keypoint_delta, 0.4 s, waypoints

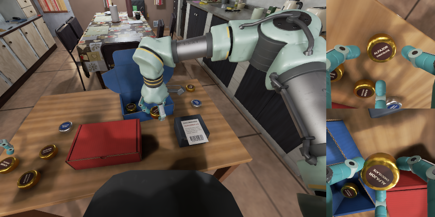R -24 387 370, 4 99 10, -57 10 -82, 52, tips 0 -34 146, 29 17 146, -29 17 146. L -582 450 196, 0 99 11, -96 -3 29, 68, tips 0 42 147, 36 -21 147, -37 -21 146. Base. Head 0 45. Camera 519, 0 71 71, 100 0 0

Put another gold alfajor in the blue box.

R500500501491502487507499511t500505498i493496498m507496498 L501501540501499510504499492t500500500i500500500m500500500 B506481538
